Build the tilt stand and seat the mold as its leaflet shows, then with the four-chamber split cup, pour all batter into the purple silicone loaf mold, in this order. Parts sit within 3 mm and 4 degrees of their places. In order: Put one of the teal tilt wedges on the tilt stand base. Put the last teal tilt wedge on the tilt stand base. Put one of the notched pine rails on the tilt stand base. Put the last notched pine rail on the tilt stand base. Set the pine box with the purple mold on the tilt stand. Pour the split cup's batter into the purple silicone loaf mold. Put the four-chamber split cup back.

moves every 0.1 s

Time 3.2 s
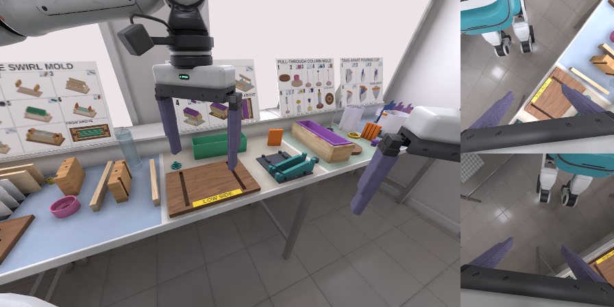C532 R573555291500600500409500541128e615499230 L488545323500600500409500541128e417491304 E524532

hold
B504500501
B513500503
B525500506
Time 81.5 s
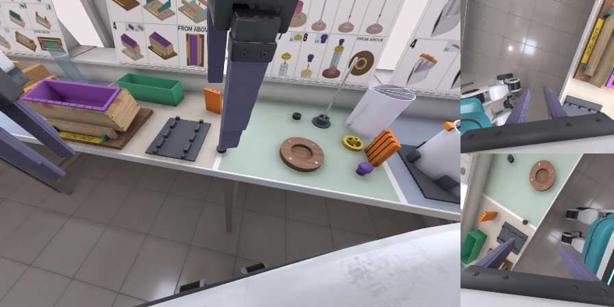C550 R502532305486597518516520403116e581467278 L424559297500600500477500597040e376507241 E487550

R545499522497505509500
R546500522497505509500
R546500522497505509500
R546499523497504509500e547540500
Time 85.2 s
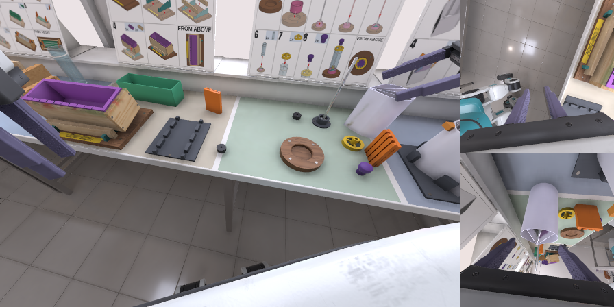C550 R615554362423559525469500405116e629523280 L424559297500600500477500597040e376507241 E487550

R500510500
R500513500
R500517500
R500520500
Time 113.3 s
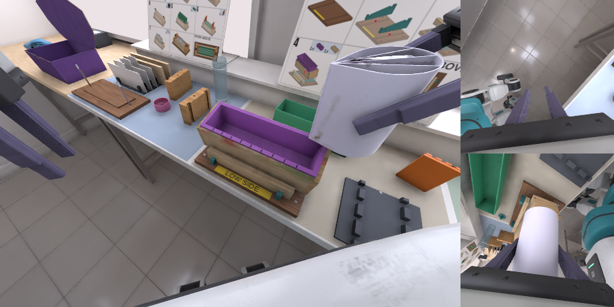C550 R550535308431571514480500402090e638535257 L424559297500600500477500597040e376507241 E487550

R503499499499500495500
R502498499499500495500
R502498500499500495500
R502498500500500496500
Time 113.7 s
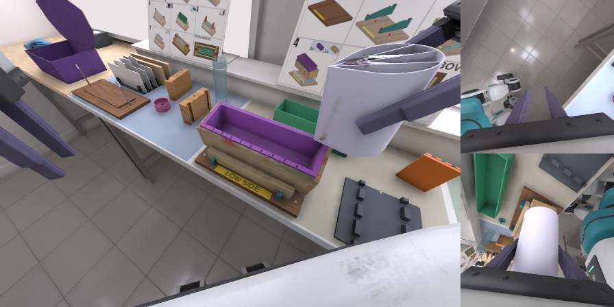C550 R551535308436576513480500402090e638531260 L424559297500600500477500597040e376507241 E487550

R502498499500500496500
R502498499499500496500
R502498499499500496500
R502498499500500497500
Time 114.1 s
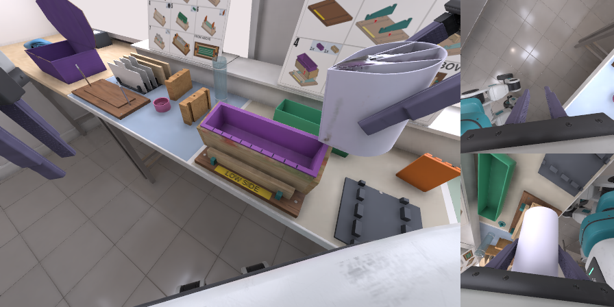C550 R552535308441580512480500402090e637529263 L424559297500600500477500597040e376507241 E487550

R502498500500500497500
R502498500499500496500
R502498500499500496500
R501498499500500497500
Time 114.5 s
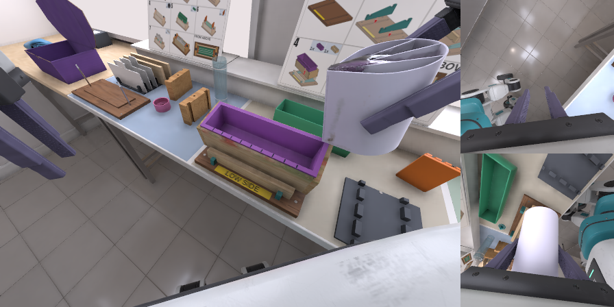C550 R553535308445583511480500402090e636526265 L424559297500600500477500597040e376507241 E487550

R501498499500500497500
R501498499500500497500
R501498500500500497500
R502498500499500497500
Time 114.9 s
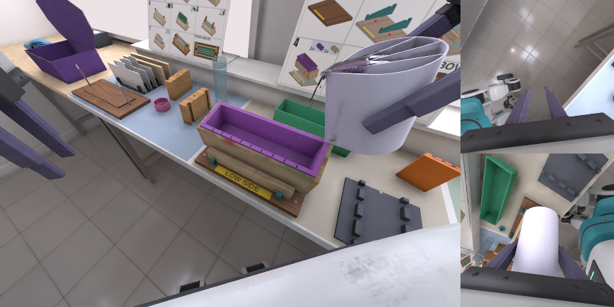C550 R553535308449586510480500402090e636524266 L424559297500600500477500597040e376507241 E487550

R502498500499500497500
R501498499500500497500
R501498499500500497500
R501498500500500497500
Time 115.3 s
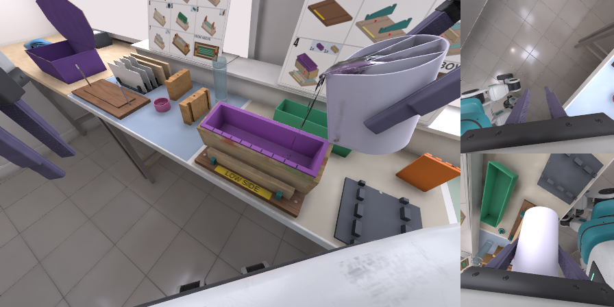C550 R554535307453588509480500402090e635522268 L424559297500600500477500597040e376507241 E487550

R502499500499500497500
R502499499499500496500
R501499499500500496500
R501499500500500497500
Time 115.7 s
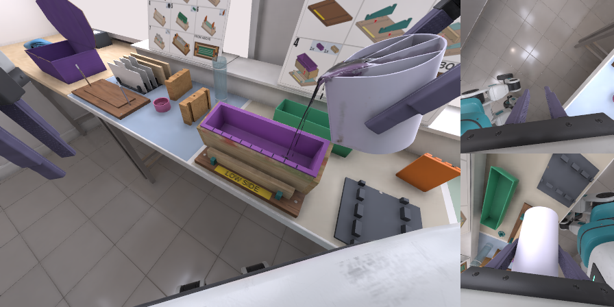C550 R554535307458590509480500402090e634520270 L424559297500600500477500597040e376507241 E487550

R501499500500500497500
R501499500499500497500
R501499499499500497500
R501499499500500497500
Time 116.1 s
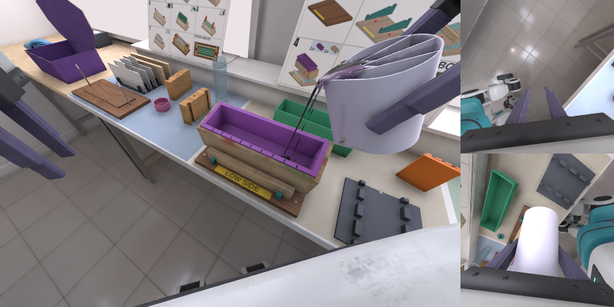C550 R555535307462592507480500402090e633518271 L424559297500600500477500597040e376507241 E487550

R501499500500500497500
R501499500500500496500
R501500500499500496500
R501500499499500497500
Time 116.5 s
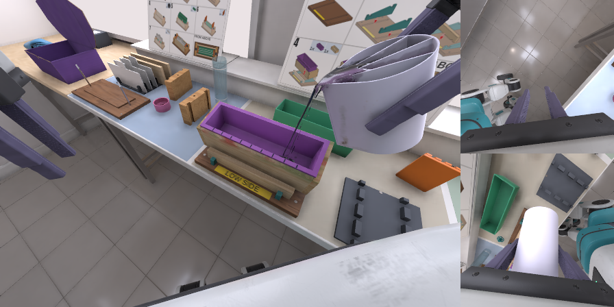C550 R555536307467594506480500402090e631516273 L424559297500600500477500597040e376507241 E487550

R501499499500500497500
R501499500500500497500
R501499500500500497500
R501500500499500497500
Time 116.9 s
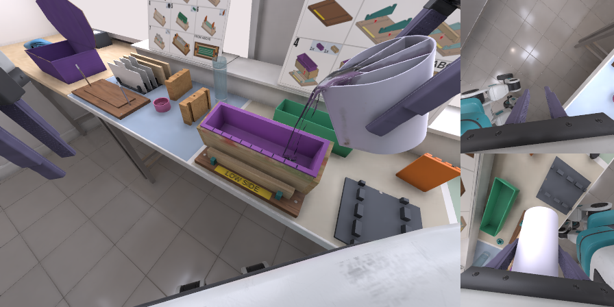C550 R556536307470595506480500402090e631514274 L424559297500600500477500597040e376507241 E487550

R501500499499500497500
R500500499500500496500
R500500500500500496500e498493501
R501499500500500497500e498493500
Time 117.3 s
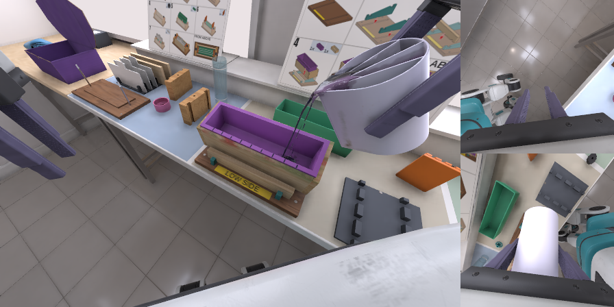C550 R556537307476597505480500402090e629512275 L424559297500600500477500597040e376507241 E487550

R501499500500500497500
R501500500499500497500
R500500500499500497500
R500500499500500497500
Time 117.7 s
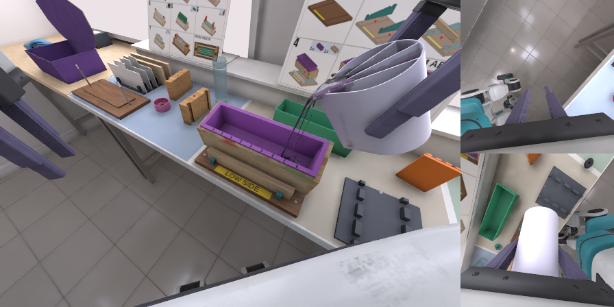C550 R556537307479598504480500402090e628510276 L424559297500600500477500597040e376507241 E487550

R501500499500500496500
R501500500499500496500
R500500500499500497500
R500500500500500497500
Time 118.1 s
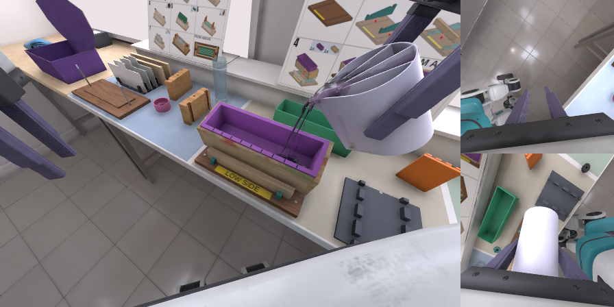C550 R556538307485599503480500402090e627508278 L424559297500600500477500597040e376507241 E487550

Re499495499
hold
hold
hold
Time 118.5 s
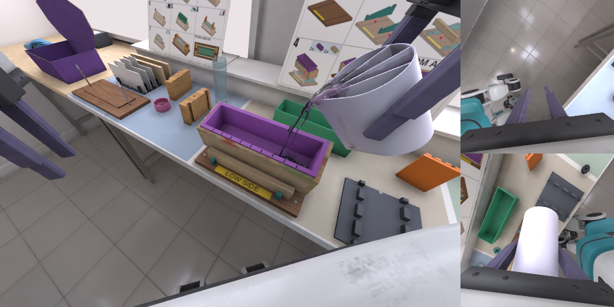C550 R556538307486599503480500402090e626507278 L424559297500600500477500597040e376507241 E487550

hold
R500499500500500498500
R500500500499500497500
R500500500499500497500
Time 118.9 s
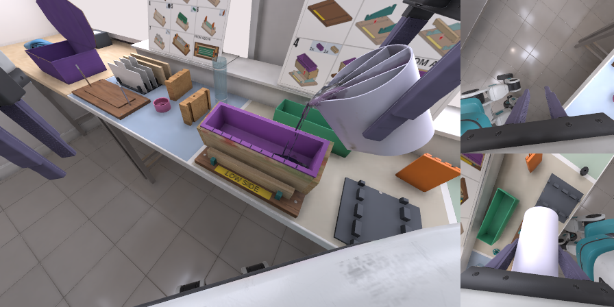C550 R557539307488599502480500402090e626506278 L424559297500600500477500597040e376507241 E487550

R501500500500500497500e497494500
R501500500500500496500e497491499
R500500499500499496500e496491500
R500500500499500496500e496492501
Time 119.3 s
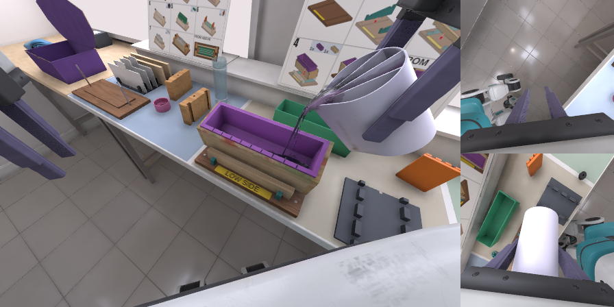C550 R557539307494600501481500402090e624503279 L424559297500600500477500597040e376507241 E487550

R500500500499500497500
R500499500500500497500
R500500500500500496500e496492500
R500500500499500496500e495490499
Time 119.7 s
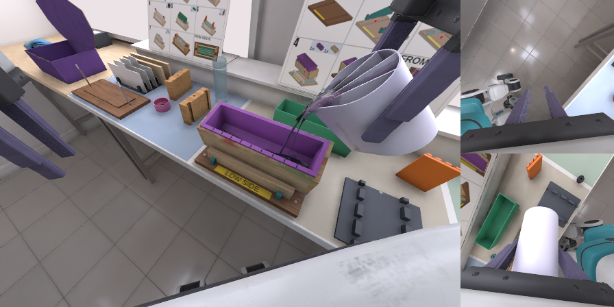C550 R557540307498600501481500402090e622500279 L424559297500600500477500597040e376507241 E487550

R500500500499500496500e495491500
R500500500500500496500e496493501
R500500500500500496500e495494503
R500500500499500496500e495493502
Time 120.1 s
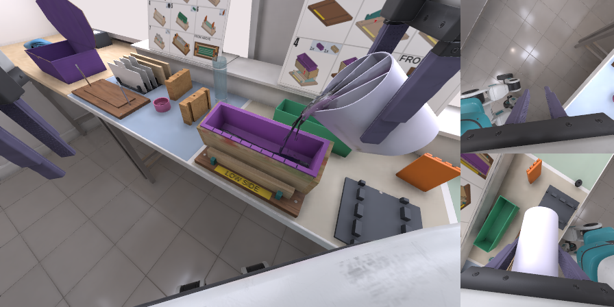C550 R557540307505600499481500402090e620497280 L424559297500600500477500597040e376507241 E487550

R500500500499500496500e495491500
R499500499500500496500e495490499
R499500499500500496500e494490499
R500500500499500496500e494492500
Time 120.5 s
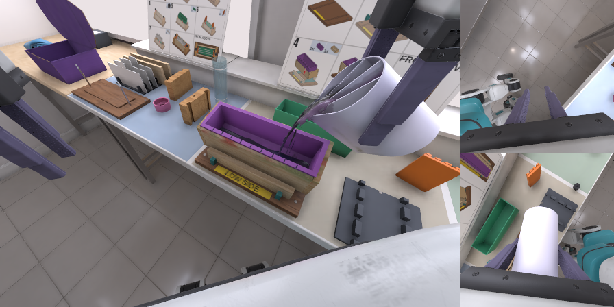C550 R557541307510599498481500402090e618493280 L424559297500600500477500597040e376507241 E487550

R500499501499500496500e494493502
R500499500499500496500e494494503
R500500499499500496500e494494503
R499500500499500496500e493492501
